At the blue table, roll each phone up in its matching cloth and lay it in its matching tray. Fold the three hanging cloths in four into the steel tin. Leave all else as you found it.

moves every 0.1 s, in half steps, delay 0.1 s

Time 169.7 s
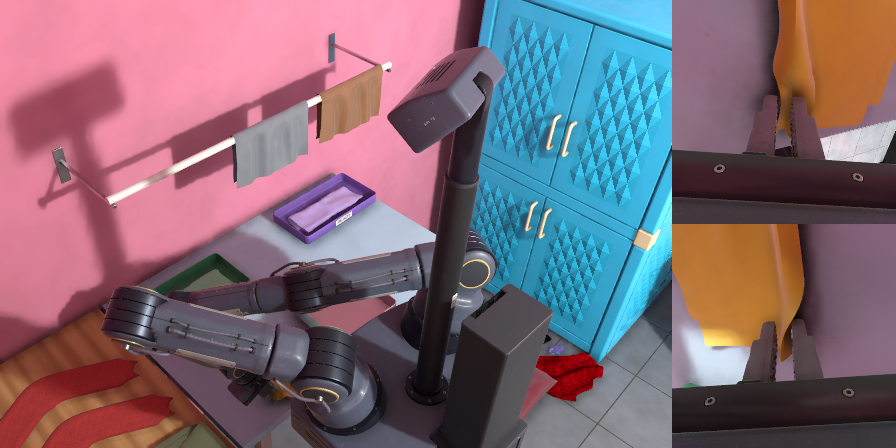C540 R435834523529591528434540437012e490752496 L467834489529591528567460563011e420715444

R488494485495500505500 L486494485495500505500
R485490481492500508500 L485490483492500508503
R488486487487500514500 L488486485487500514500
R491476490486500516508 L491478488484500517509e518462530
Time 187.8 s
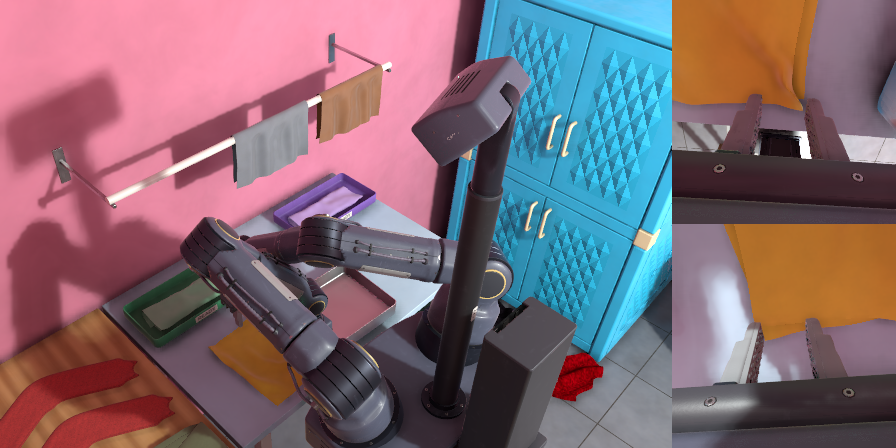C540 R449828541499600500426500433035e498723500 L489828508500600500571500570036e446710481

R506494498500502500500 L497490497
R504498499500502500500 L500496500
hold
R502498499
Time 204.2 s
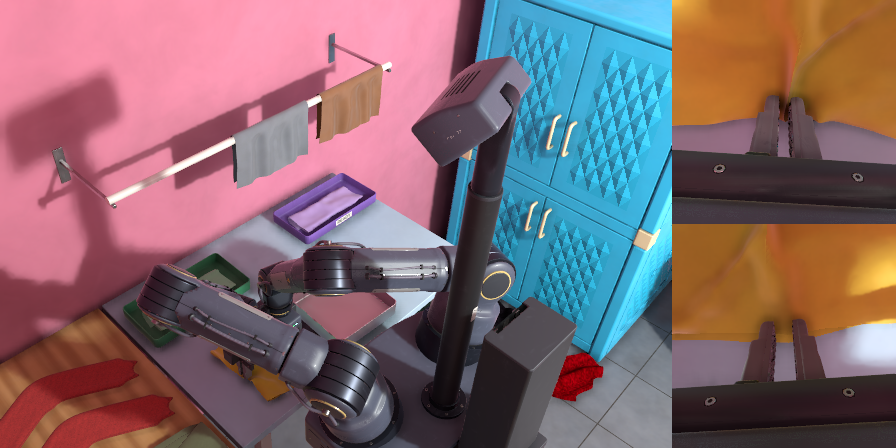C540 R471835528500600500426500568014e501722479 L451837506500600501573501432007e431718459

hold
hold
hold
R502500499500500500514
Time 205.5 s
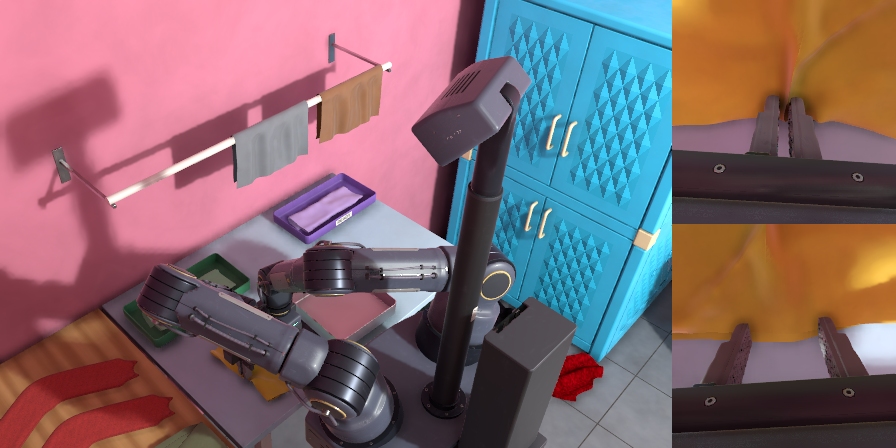C540 R471835528500600500426500568070e501722479 L451837506500600501573501432007e431718459

R501500498
hold
hold
R502502499
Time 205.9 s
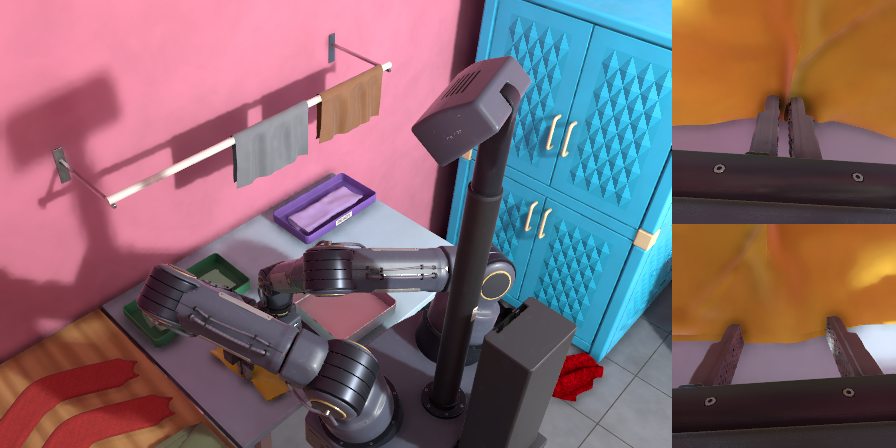C540 R471835527500600500426500568070e501722479 L451837506500600501573501432007e431718459

R502504499500500500503
R502506499
R502504499
R502502499
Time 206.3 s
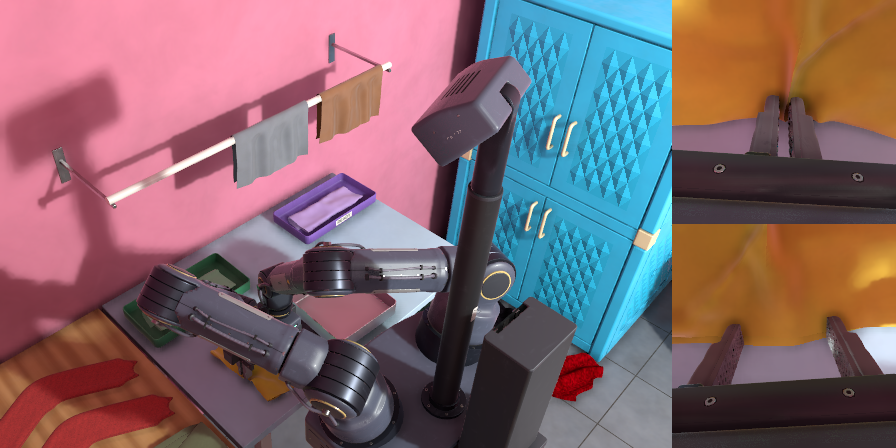C540 R471836527500600500426500568070e501723479 L451837506500600501573501432007e431718459

R502500499500500500503
hold
R502498499500500500497
hold
R502498499500500500509
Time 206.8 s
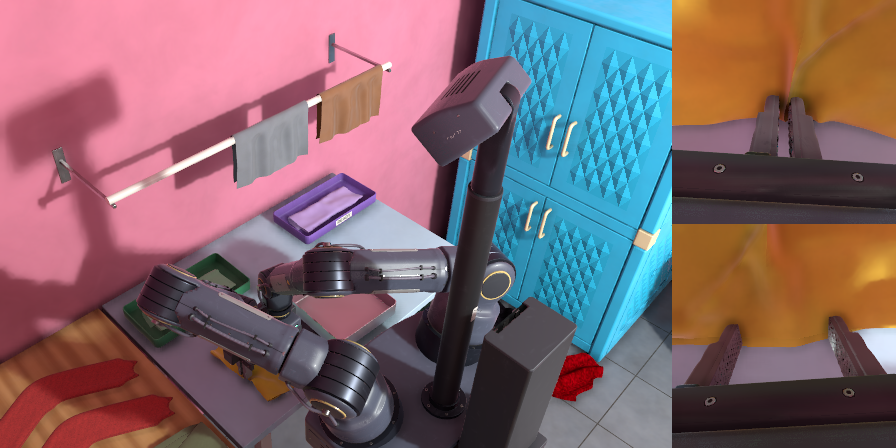C540 R471836527500600500426500568073e501723479 L451837506500600501573501432007e431718459

hold
hold
R502502499
R502506499
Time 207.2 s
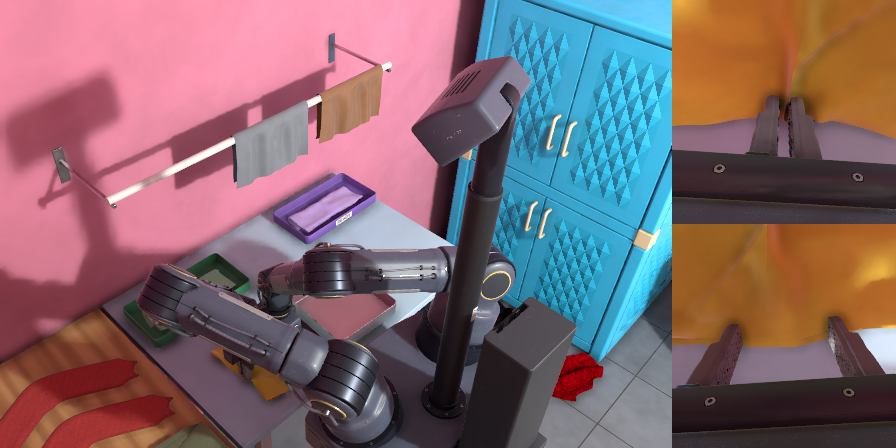C540 R471836527500600500426500568072e501724479 L451837506500600501573501432007e431718459

R502508501
R502508501
hold
hold
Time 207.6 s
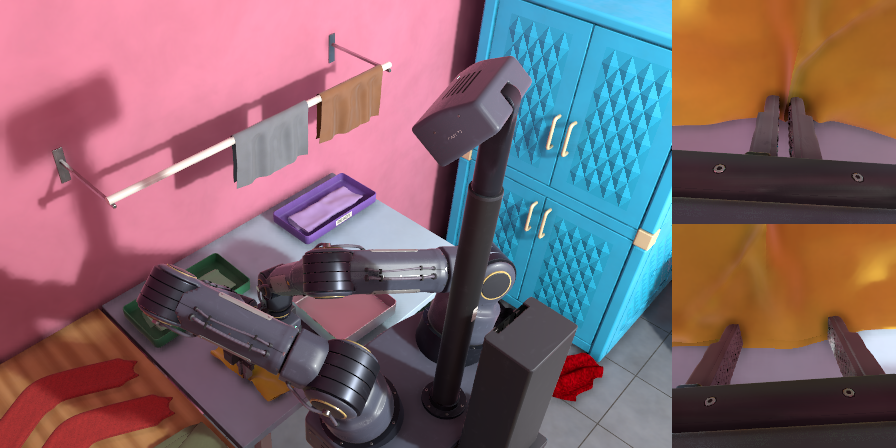C540 R471837527500600500426500568072e501724479 L451837506500600501573501432007e431718459

R502508499500500500491
hold
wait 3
R504506499
R504506499500500500495
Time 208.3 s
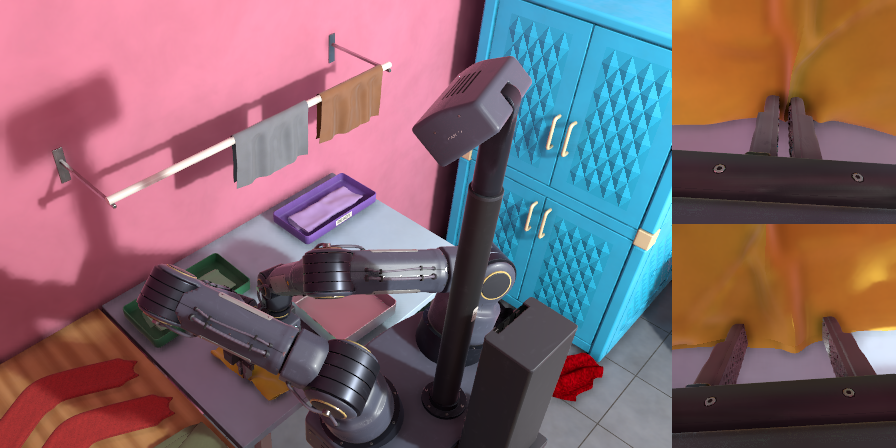C540 R470837527500600500426500568063e501724479 L451837506500600501573501432007e431718459

hold
hold
R504508501
R504508499498500501494
hold
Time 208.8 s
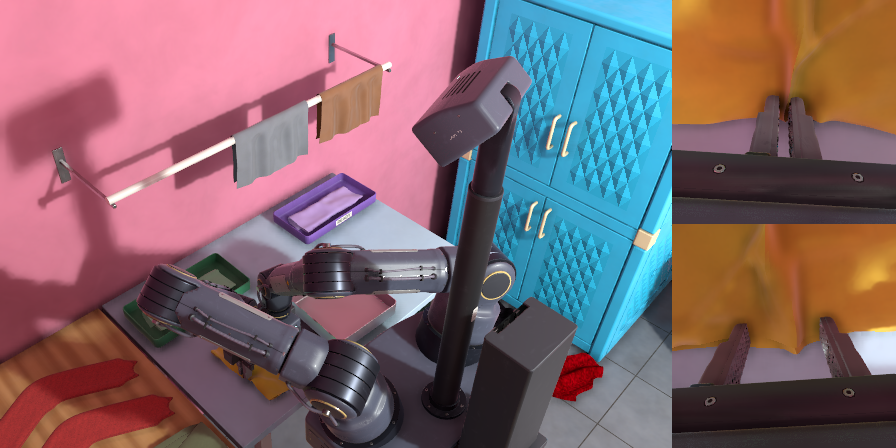C540 R470837527500600500426500568053e501724480 L451837505500600501573501432007e431718459

hold
hold
R506506498500500500494
hold
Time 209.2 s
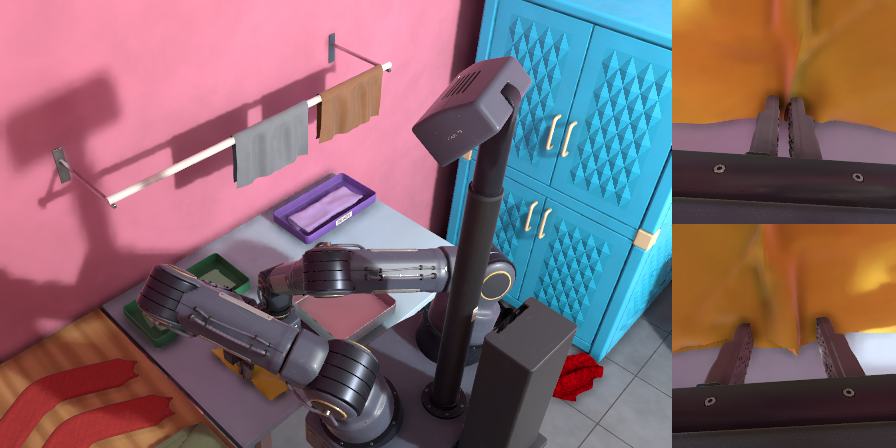C540 R470837527500600500426500567047e501724480 L451837506500600501573501432007e431718459

R504508501
hold
R504508499499500498495
hold
hold
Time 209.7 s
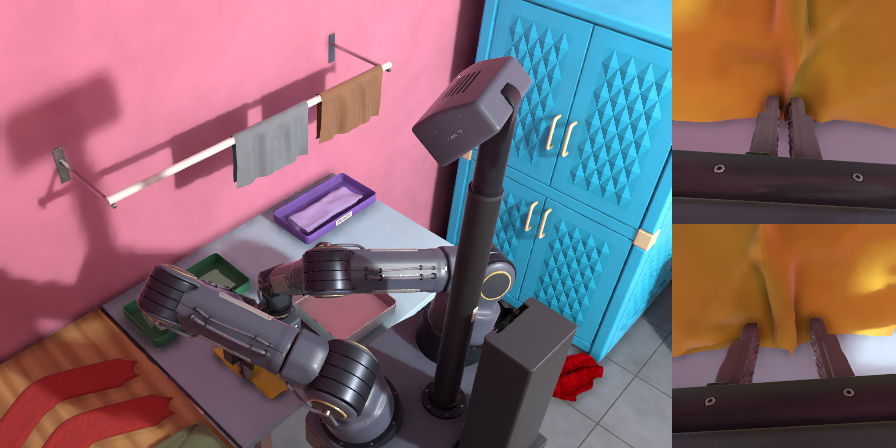C540 R470837527500600500426500567042e501724480 L451837506500600501573501432007e431718459

hold
R506508498500500500494
hold
hold
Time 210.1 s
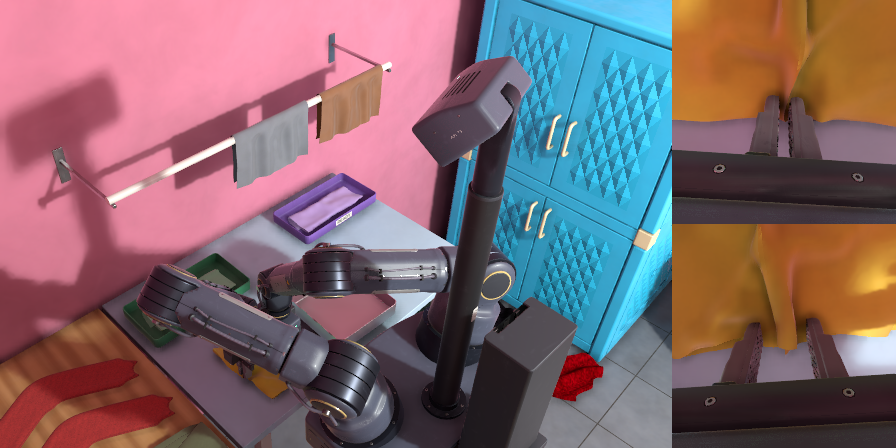C540 R470837527500600500426500567036e501724479 L451837506500600501573501432007e431718459

hold
R506508500499500498494
hold
hold
hold
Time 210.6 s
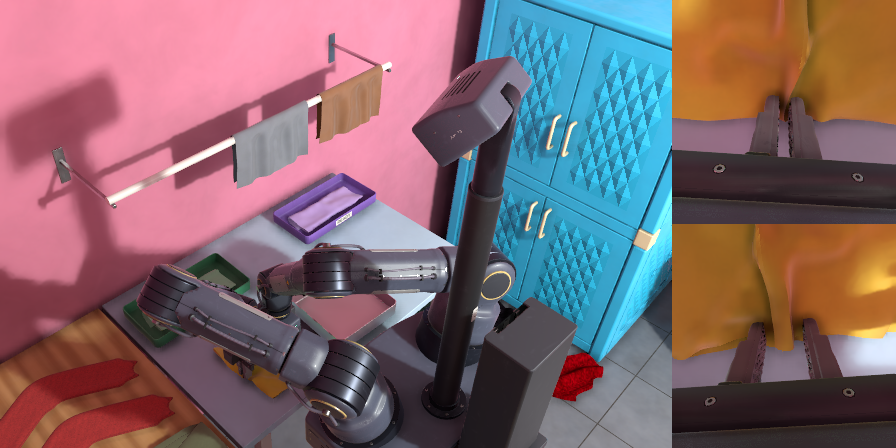C540 R470837527500600500426500567031e501724479 L451837505500600501573501432007e431718459

R504508499500500500494
hold
R506508498
hold
R506508498498502501494
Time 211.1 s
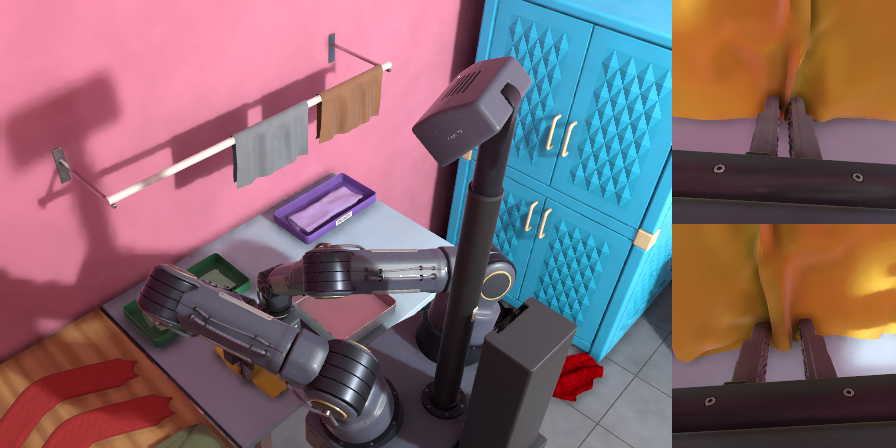C540 R470837527500600500426500567025e501724479 L451837506500600501573501432007e431718459

hold
R504508501499500498500
hold
R504508499500500500494
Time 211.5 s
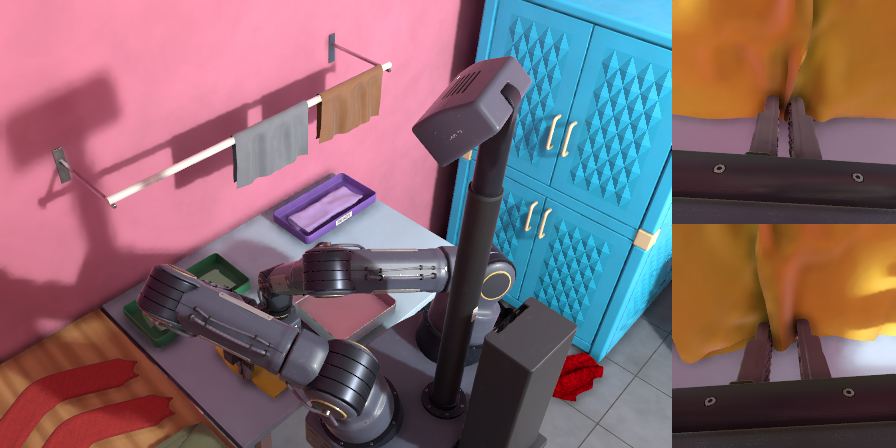C540 R470837527500600500426500568020e501724480 L451837505500600501573501432007e431718459

hold
R506508498
hold
R506508498500500500493
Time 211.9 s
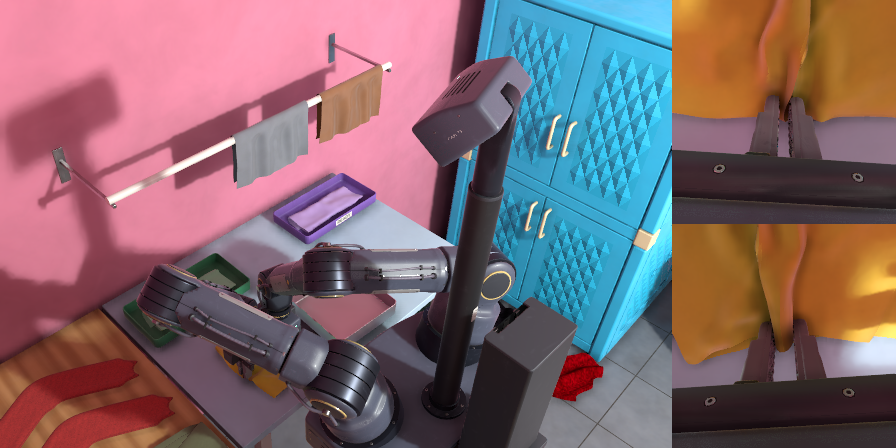C540 R470837527500600500426500568015e501724480 L451837506500600501573501432007e431718459

R506508498499500498493
R506508498499500498495
R506508498500500500495
hold
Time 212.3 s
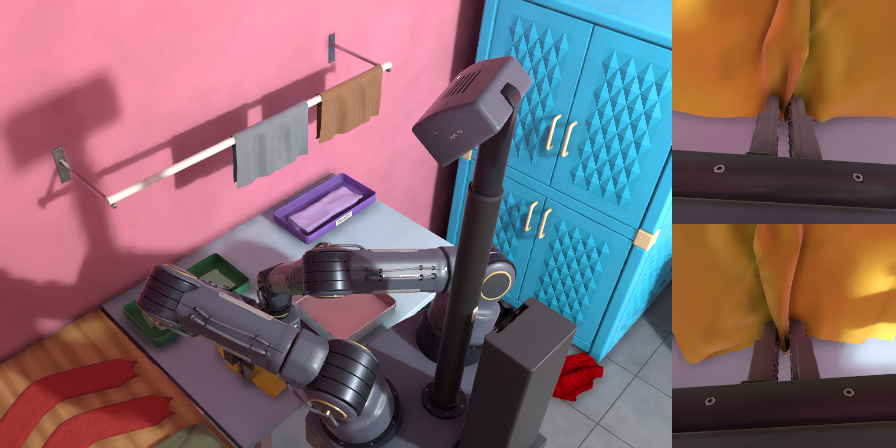C540 R470837527500600500426500567009e501724479 L451837506500600501573501432007e431718459

R506508498
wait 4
R506506498 L502502499
R506502498 L502498499
R506496498 L504490499498498501500
R506488498 L504482499
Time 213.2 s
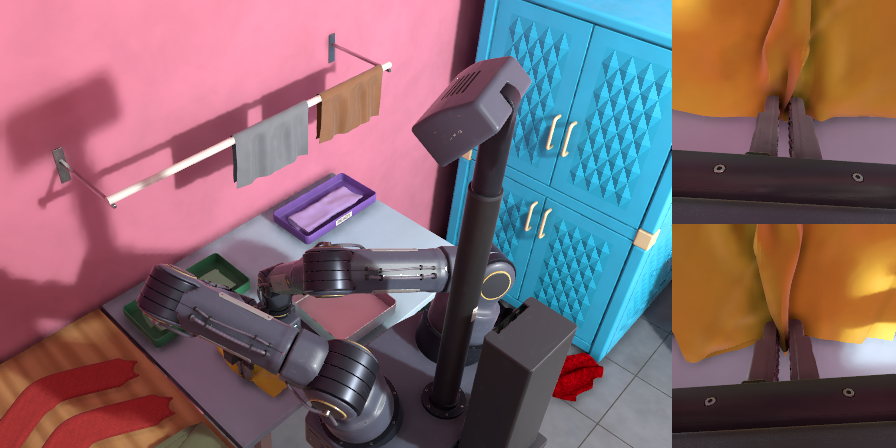C540 R470836527500600500426500568007e501723479 L451837505500600501574500432008e431718459

R506480498 L502474499
R504472499500500500490 L502468499
R502466501 L504466499498500501495
R502464501 L502464499
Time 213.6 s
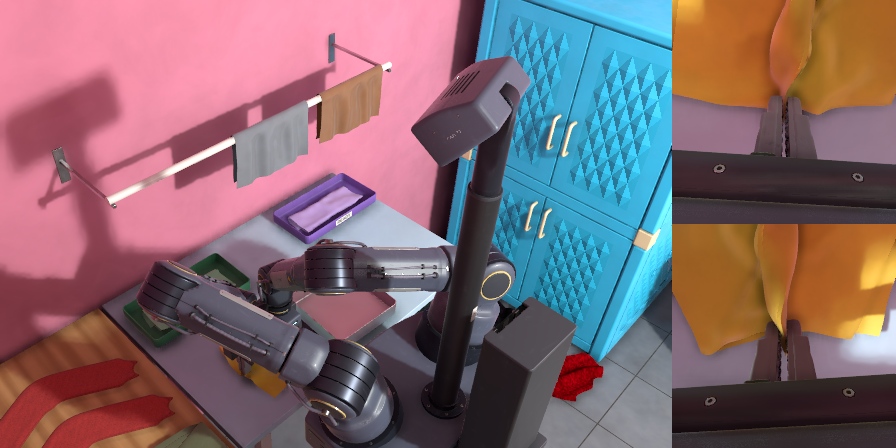C540 R471831527500600500426500568005e502719478 L451831505500600500574500433002e432713457

R504462501 L502462501
R504460499 L502460501
R504458501499502498500 L504458501
R505454503 L505454503
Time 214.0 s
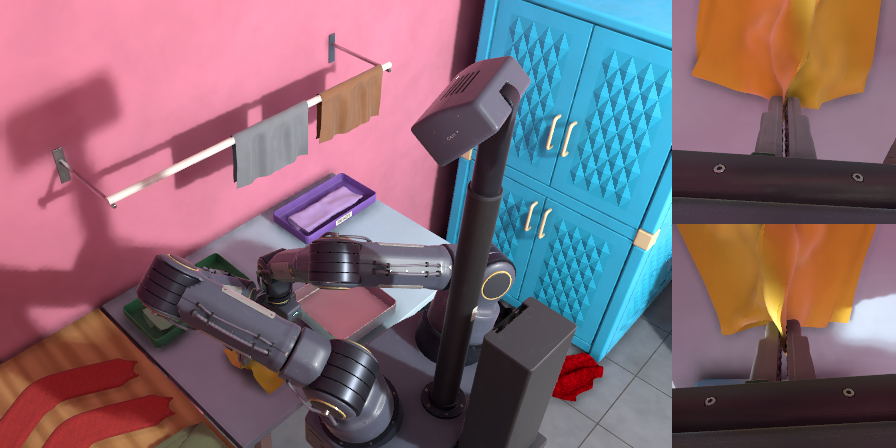C540 R471823527500600500426500568004e505714477 L451823506500600499574500433002e434707454

R505452505500500500500 L506452507500502500500
R506450507 L506450507e505480480
R508446508 L506446509e507476481
R508444508500502500500 L506446509
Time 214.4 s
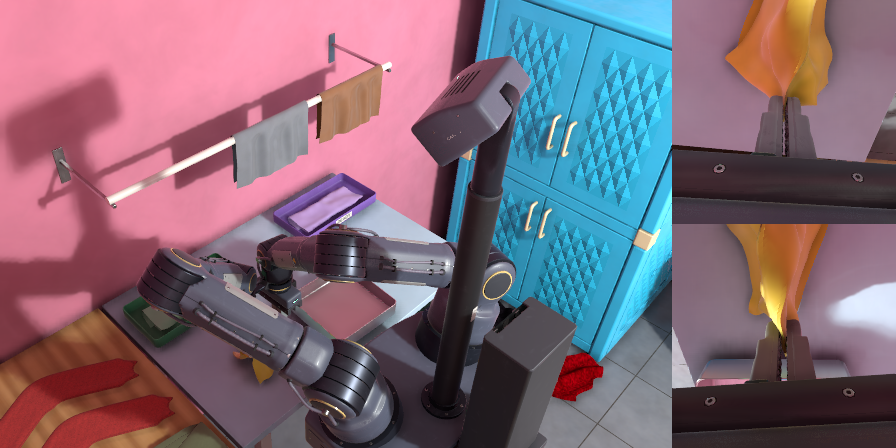C540 R472812528500600500427501568004e508707476 L452812507500600500573500432002e436701450

R508448506 L509448510500502500500
R508456506 L508454508
R507466504 L505466505
R505480503 L503480503
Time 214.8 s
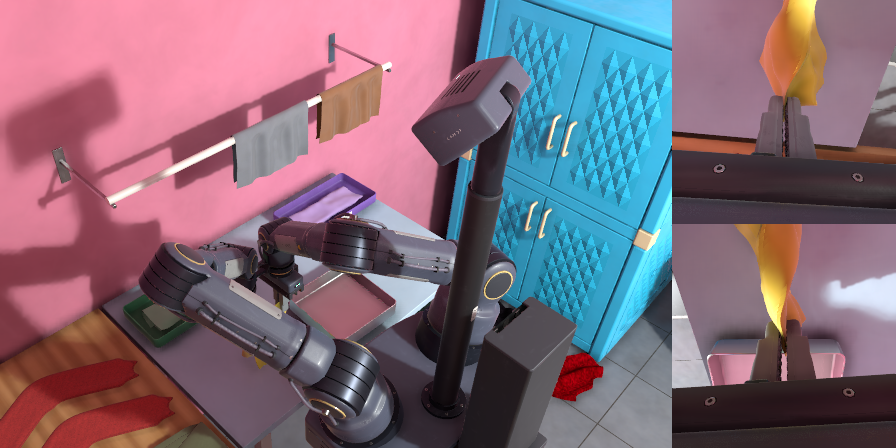C540 R473802530500600500427500569004e511701475 L453801509500600500573500431002e439695448

R502490501 L502490501
R502496501
hold
hold
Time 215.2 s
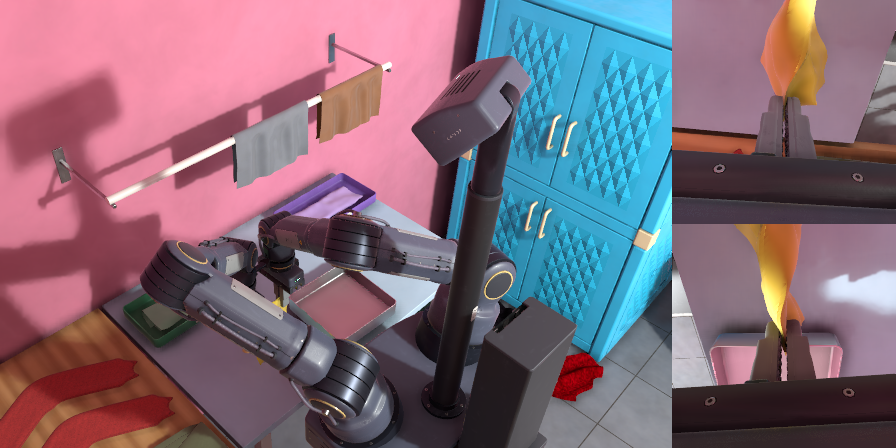C540 R473800530501600500427501569004e511701475 L453800509500600500573500431002e439695448

hold
hold
hold
R502500499
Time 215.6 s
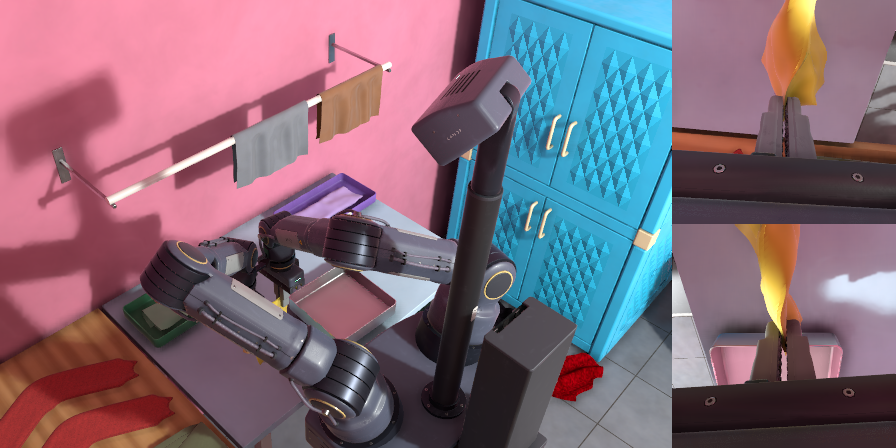C540 R473800530501600500427501569004e511701475 L453800509500600500573500431002e439695448

hold
hold
hold
hold
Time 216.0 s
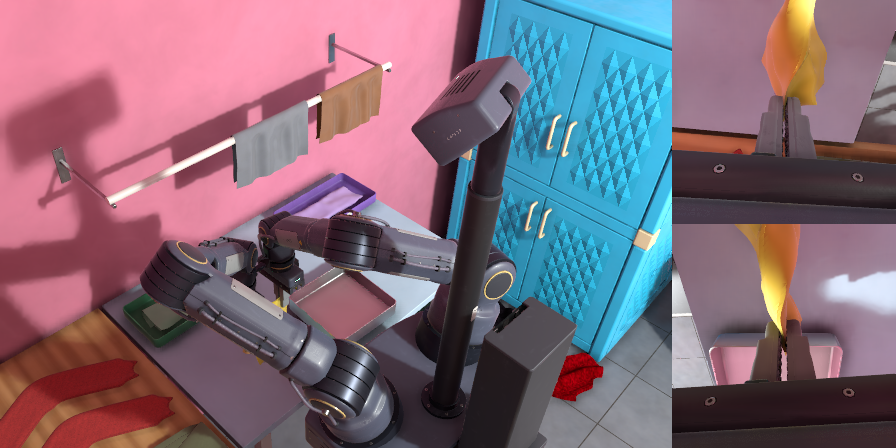C540 R473800530501600500427501569004e511701475 L453800509500600500573500431002e439695448

hold
hold
hold
hold
